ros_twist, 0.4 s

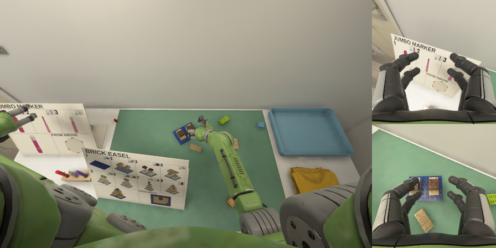R 524 -45 99, 64 37 -67, 51 -86 0, 60, tips 18 -38 149, 18 38 149, -18 38 149, -18 -38 149. L 436 621 356, 77 28 -57, 34 -94 0, 62, tips 18 39 147, 18 -39 147, -18 -39 147, -18 39 147. Base. Head 0 60. Camera 98 2 873, 50 0 -87, 0 -100 0

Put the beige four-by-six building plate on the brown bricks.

right_twist: {linear: {x: 0.000, y: 0.000, z: 0.000}, angular: {x: 0.00, y: 0.00, z: 0.00}}
right_gripper: {position: 0.126}
right_thumb: {thumb_x: 0.000, thumb_y: -0.057, thumb_z: -0.010}
right_index: {index_x: 0.000, index_y: 0.058, index_z: -0.008}
right_middle: {middle_x: 0.000, middle_y: 0.059, middle_z: -0.007}
right_ring: {ring_x: 0.000, ring_y: -0.058, ring_z: -0.007}
left_twist: {linear: {x: 0.000, y: 0.000, z: 0.000}, angular: {x: 0.00, y: 0.00, z: 0.00}}
left_gripper: {position: 0.062}
left_thumb: {thumb_x: 0.000, thumb_y: 0.000, thumb_z: 0.000}
left_index: {index_x: 0.000, index_y: 0.000, index_z: 0.000}
left_middle: {middle_x: 0.000, middle_y: 0.000, middle_z: 0.000}
left_ring: {ring_x: 0.000, ring_y: 0.000, ring_z: 0.000}
cmd_vel: {linear: {x: 0.000, y: 0.000}, angular: {z: 0.000}}
head: {pan: 0.00, tilt: 0.00}
